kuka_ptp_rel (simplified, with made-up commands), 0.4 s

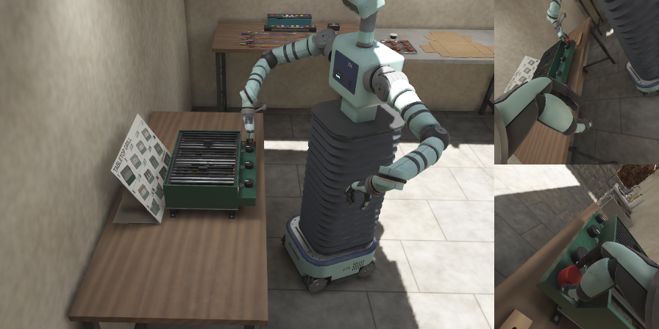R joints 52 48 -67 93 92 -50 -8, 461 -107 121, 0 -2 -100, 36 93 -2, 16, tips 12 19 104, 12 59 105, 6 37 57. L joints 0 79 7 71 152 -111 -53, 328 569 258, 0 0 -100, -34 94 0, 26, tips 13 -20 105, 18 -58 105, 4 -59 105. Torso joints 349. Base. Camera 1024 1417 1176, -27 -76 -59, -94 33 1

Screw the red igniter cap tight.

R: PTP_REL {A1 -12.18, A2 -8.20, A3 10.61, A4 11.82, A5 -40.72, A6 -29.89, A7 75.84}
R: GRIP(0.9)
R: SET_middle({middle_x 0.0, middle_y 0.0, middle_z -1.5})
L: PTP_REL {A1 -0.17, A2 -0.08, A3 0.11, A4 -0.03, A5 -0.03, A6 0.02, A7 -0.16}
L: GRIP(26.0)
